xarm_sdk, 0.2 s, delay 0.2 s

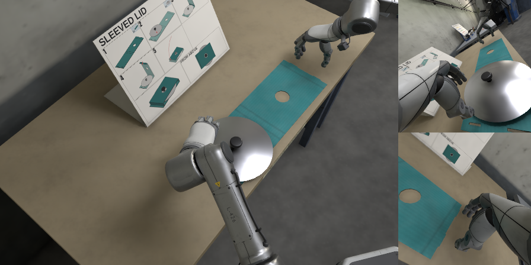R 701 -421 845, -9 -1 -100, 99 -11 -8, 69, tips 12 9 134, 25 93 135, 6 94 135, -11 94 131. L 811 48 867, 9 -30 -95, -31 90 -31, 69, tips 12 -8 134, 25 -94 135, 7 -93 135, -11 -94 131. Base. Camera 561 500 1750, 28 -45 -85, -85 -53 0
right.set_servo_cartesian([701.3, -421.1, 845.0, -175.1, 1.0, 84.0])
right.set_gripper_position(564)
right.move_thumb(11.7, 8.6, 134.0)
right.move_index(24.9, 93.5, 135.3)
right.move_middle(6.4, 93.8, 135.3)
right.move_ring(-11.3, 94.4, 131.3)
left.set_servo_cartesian([810.9, 47.8, 867.4, -161.7, -0.5, -161.1])
left.set_gripper_position(565)
left.move_thumb(11.7, -8.4, 133.8)
left.move_index(24.7, -93.5, 135.1)
left.move_middle(7.0, -93.5, 135.0)
left.move_ring(-11.2, -94.1, 131.4)
base.move(0.0, 0.0, 0.0)

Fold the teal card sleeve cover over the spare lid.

right.set_servo_cartesian([701.7, -421.2, 831.1, -175.1, 0.9, 83.5])
right.set_gripper_position(566)
right.move_thumb(12.0, 8.7, 134.0)
right.move_index(24.6, 93.9, 135.3)
right.move_middle(6.5, 94.4, 135.3)
right.move_ring(-11.3, 94.2, 131.3)
left.set_servo_cartesian([831.4, 68.3, 840.1, -155.1, -0.1, -163.3])
left.set_gripper_position(567)
left.move_thumb(11.3, -8.2, 133.7)
left.move_index(24.6, -93.7, 135.1)
left.move_middle(6.9, -93.7, 135.0)
left.move_ring(-11.1, -94.3, 131.4)
base.move(-0.1, 0.0, 0.0)
